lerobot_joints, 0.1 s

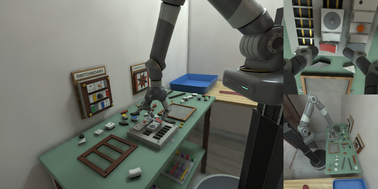R joints -4 40 -24 124 33 28 -21, 470 -128 906, 0 1 -100, 79 -62 0, 49, tips 0 -37 175, 30 119 162, 0 35 178, -30 119 162. Torso joints 869. Base. Camera 532 602 1291, 2 -94 -33, -100 0 -8
{"j1.pos": -3.6, "j2.pos": 39.7, "j3.pos": -23.6, "j4.pos": 124.0, "j5.pos": 32.9, "j6.pos": 27.9, "j7.pos": -21.4, "grip.pos": 32, "thumb_x.pos": 0.0, "thumb_y.pos": -37.3, "thumb_z.pos": 175.3, "index_x.pos": 30.3, "index_y.pos": 119.2, "index_z.pos": 161.9, "middle_x.pos": 0.0, "middle_y.pos": 35.2, "middle_z.pos": 178.0, "ring_x.pos": -30.3, "ring_y.pos": 119.1, "ring_z.pos": 161.9, "t1.pos": 869.4, "forward.pos": 0.0, "left.pos": 0.0, "turn_left.pos": 0.0}

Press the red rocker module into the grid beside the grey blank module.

{"j1.pos": -3.7, "j2.pos": 39.7, "j3.pos": -23.7, "j4.pos": 124.0, "j5.pos": 32.9, "j6.pos": 27.7, "j7.pos": -21.3, "grip.pos": 32, "thumb_x.pos": 0.0, "thumb_y.pos": -37.3, "thumb_z.pos": 176.3, "index_x.pos": 30.3, "index_y.pos": 124.2, "index_z.pos": 157.9, "middle_x.pos": 0.0, "middle_y.pos": 35.0, "middle_z.pos": 178.1, "ring_x.pos": -30.3, "ring_y.pos": 122.0, "ring_z.pos": 159.0, "t1.pos": 869.5, "forward.pos": 0.0, "left.pos": 0.0, "turn_left.pos": 0.0}
